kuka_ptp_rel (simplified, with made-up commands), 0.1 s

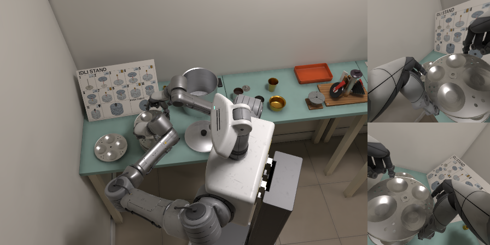R joints 4 31 0 128 31 -87 26, 532 -359 179, 2 17 -99, 100 -3 1, 67, tips 9 -6 133, 13 107 135, 7 47 77, -11 43 68. L joints 67 5 -84 98 25 -93 115, 529 -215 177, 2 -17 -99, -100 -8 -1, 63, tips 10 3 134, 14 -105 136, 7 -47 76, -11 -44 68. Torso joints 899. Base. Camera -28 572 1564, 24 -54 -81, -94 -35 -5

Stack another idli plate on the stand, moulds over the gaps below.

R: PTP_REL {A1 -0.11, A2 0.01, A3 0.04, A4 0.04, A5 0.01, A6 0.06, A7 -0.04}
R: GRIP(51.6)
L: PTP_REL {A1 -0.04, A2 -0.08, A3 -0.04, A4 -0.05, A5 -0.05, A6 -0.02, A7 0.04}
L: GRIP(48.4)
